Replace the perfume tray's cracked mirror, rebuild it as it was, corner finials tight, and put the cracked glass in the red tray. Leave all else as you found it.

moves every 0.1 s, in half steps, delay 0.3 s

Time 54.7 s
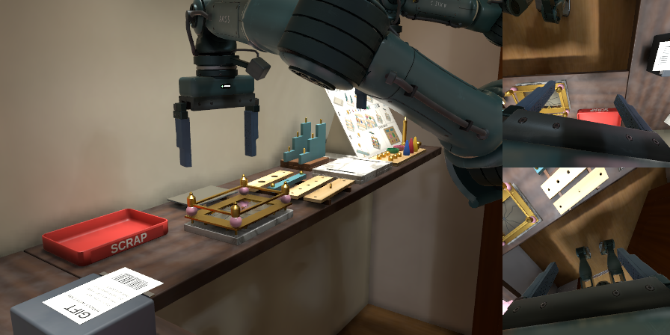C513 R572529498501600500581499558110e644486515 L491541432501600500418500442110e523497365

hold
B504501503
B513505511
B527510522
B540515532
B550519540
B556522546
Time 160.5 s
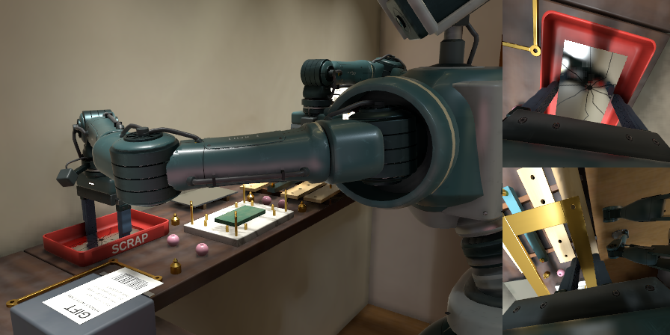C513 R541566515500600500580500440025e594514568 L433586462500600499422501563099e470536397

L500456500
L500446500e500476500
L507446511502500500503e497472508
L519454530
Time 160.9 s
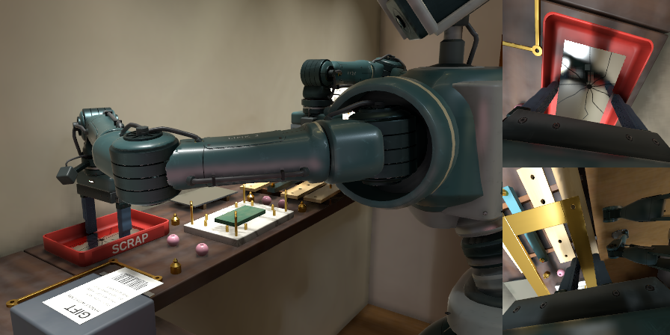C513 R541566515500600500580500440025e594514568 L433583462500600499422500563099e470534397

L536468552
L548486573
L558500586
L560506590
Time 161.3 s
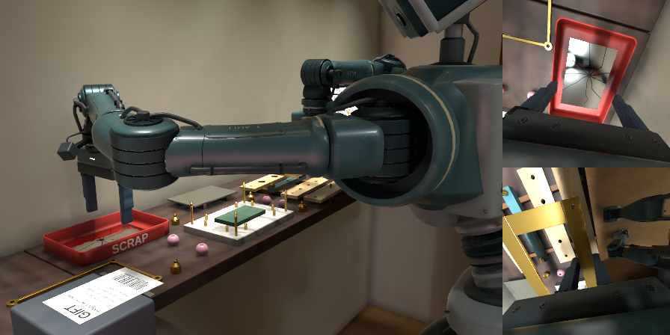C513 R541566515500600500580500440025e594514568 L436573466500600500422500563102e469530401

L560506590500502500500e506496572
L558504588
L560504590
L560506590
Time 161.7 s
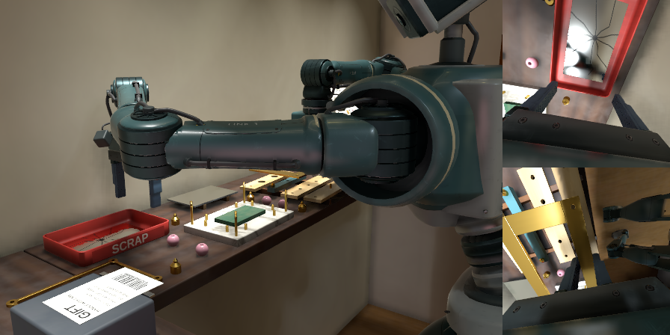C513 R541566515500600500580500440025e594514568 L448573483500600500422500563102e470530414

L560506590
L560504590
Re500502500 L558504586e533494579
L555506580e537494576
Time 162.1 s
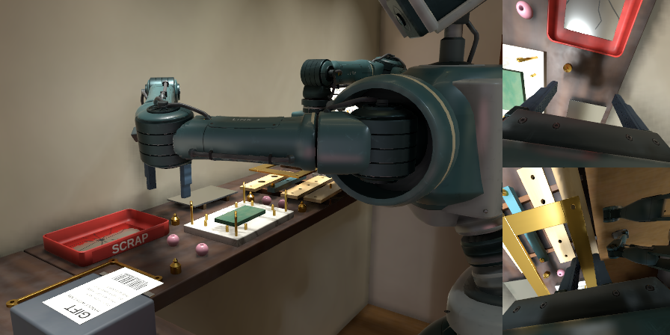C513 R541566515500600500580500440025e594514568 L460574502500600500423500563102e473530431

L543510562e533498559
L526522539
L510522519
L503510506502502500500
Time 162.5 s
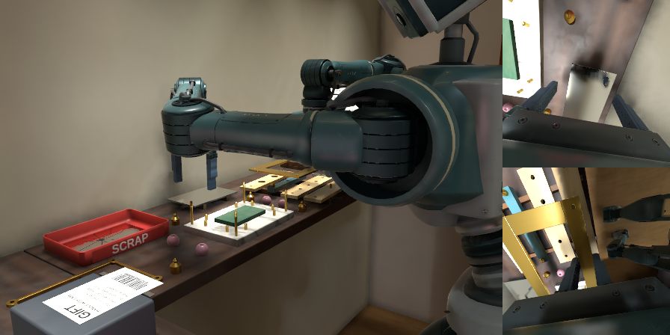C513 R541566515500600500580500440025e594514568 L472575519500600500423501563102e481529447

L500502500
hold
L500500500
hold
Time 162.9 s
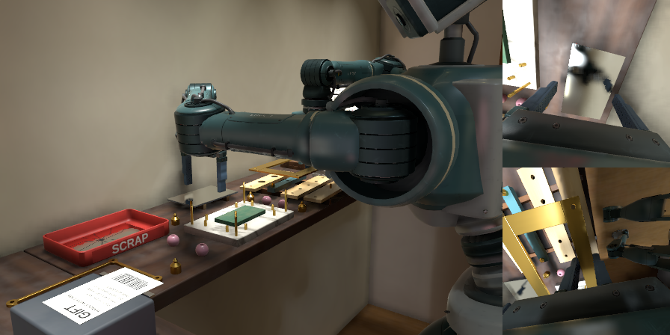C513 R541566515500600500580500440025e594514568 L474578523500600500423500564102e482531449

hold
L498508502
L496516504
L497522506
L498522504
L500520500
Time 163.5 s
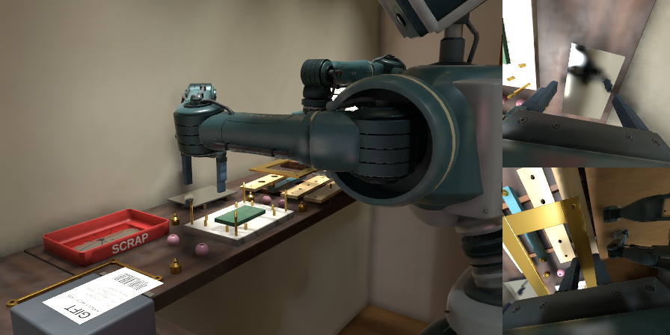C513 R541566515500600500580500440025e594514568 L474579523500600500423500564102e482531449

L500516500
hold
hold
L500500500
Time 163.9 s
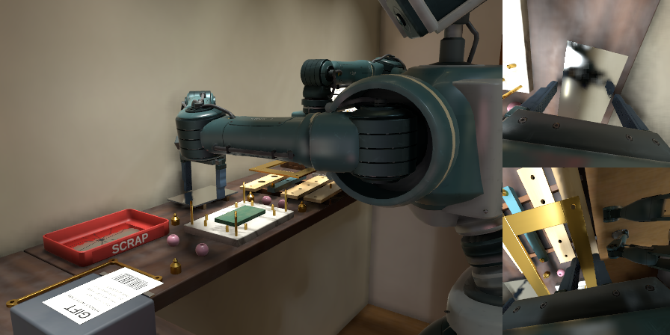C513 R541566515500600500580500440025e594514568 L474583524500600500423500564102e482534449

L500500500500500500484
hold
hold
hold
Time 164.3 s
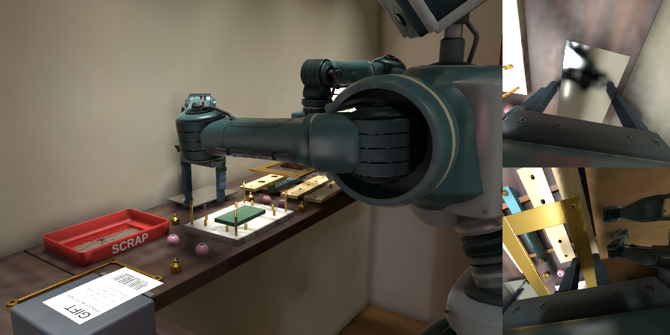C513 R541566515500600500580500440025e594514568 L473584524500600500423500564101e482534449

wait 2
L500482500
L500460498
L504438496
L508430485
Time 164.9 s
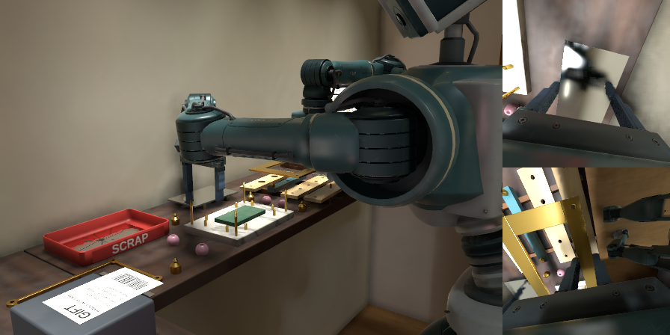C513 R541566515500600500580500440025e594514568 L473583524500600500423500564094e482533449

L524442459500498500500e476470460
L539464431
L549482414500496500500
L552490410
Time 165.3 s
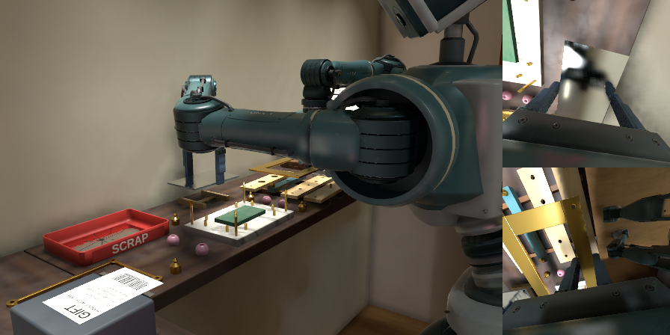C513 R541566515500600500580500440025e594514568 L476570520500600500423500563094e480527446

L552492408498496498500
L554492408e478502426
L552494408498498498500e482494428
L549498412498498498500e486484429
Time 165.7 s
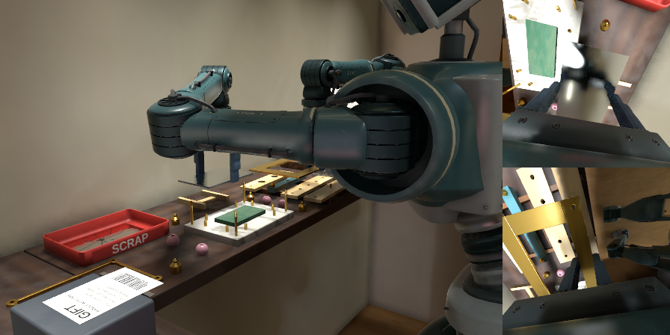C513 R541566515500600500580500440025e594513568 L486567502499600501421499562094e473528430

L539520433e492488447
L527546457
L514554478498498498500
L503540494
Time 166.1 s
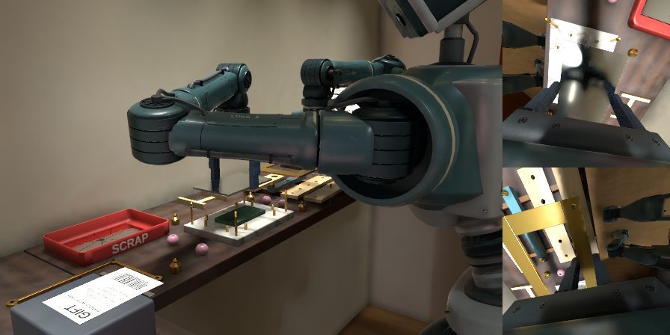C513 R541566515500600500580500440025e594514568 L495568485499600501420499560094e470526416

L500524500
hold
hold
hold
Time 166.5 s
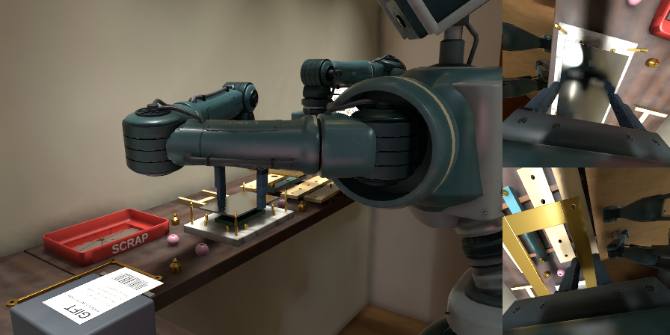C513 R541566515500600500580500440025e594514568 L497577482500600499420500560094e469530413

hold
L500506500
L500514502
L500516502500502500500
L500512502
L500510500
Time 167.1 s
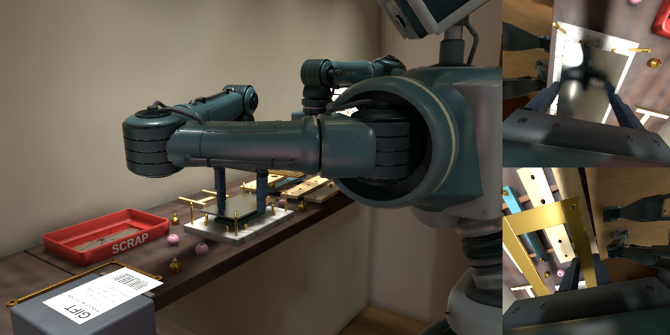C513 R541566515500600500580500440025e594514568 L497578482500600500420500560094e469531413

L500510500
hold
hold
L500502498500500500516
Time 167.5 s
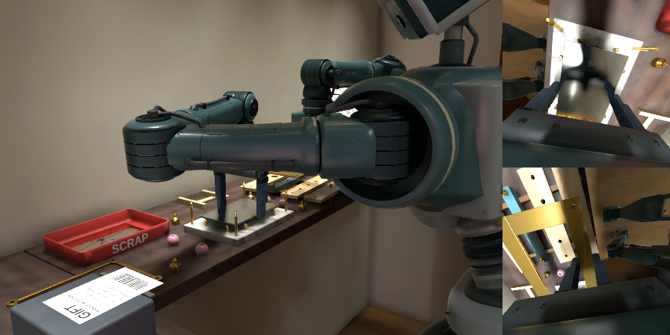C513 R541566515500600500580500440025e594514568 L497581483500600500420500560094e469533413

hold
hold
hold
R498498496 L500496500
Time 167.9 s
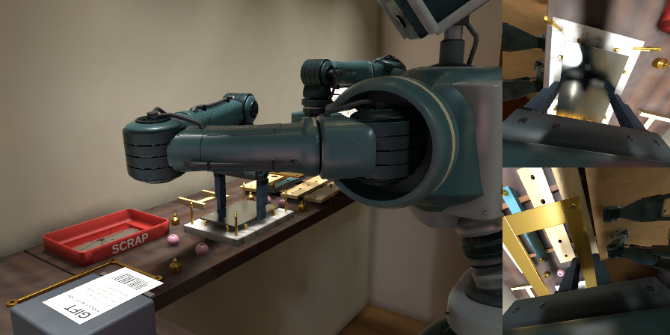C513 R541566515500600500580500440025e594514568 L497581482500600500420500560104e469533413

R486498483 L500482500
R472498465 L498466498500500500460
R453498443 L484458486500500500460
R442496428e414480453 L466462469500500500460
